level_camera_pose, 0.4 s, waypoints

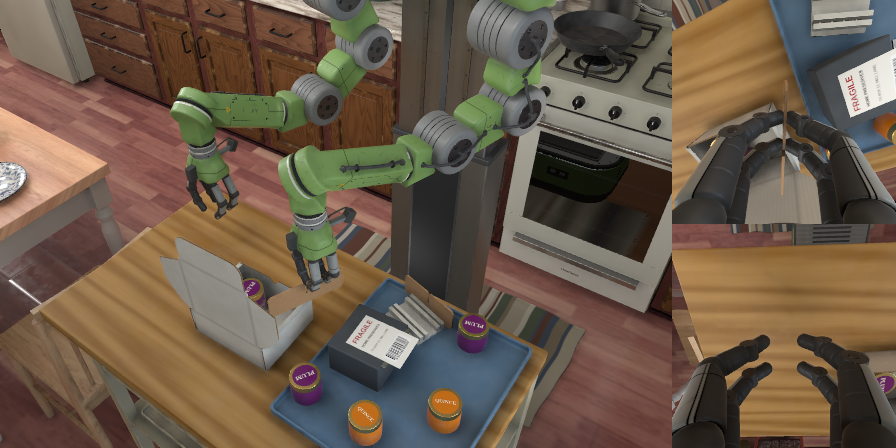R -314 880 1064, 0 100 0, 80 0 -60, 30, tips 18 -23 146, 18 23 146, -18 23 147, -18 -23 147. L -75 854 802, 0 100 0, 50 0 -87, 0, tips 18 7 146, 18 -6 146, -18 -6 146, -18 7 146. Base. Camera 1004, -3 67 75, 100 4 0
R422720516500600500580500440030t500500500i500500500m500500500r500500500 L481713451500600500550500413000t500500500i500500500m500500500r500500500 B500500500

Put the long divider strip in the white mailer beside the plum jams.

R421720516500600500580500440030i500501500 L470714450500600500507500400000t500488494i500518490m500518490r500481490 B501500500
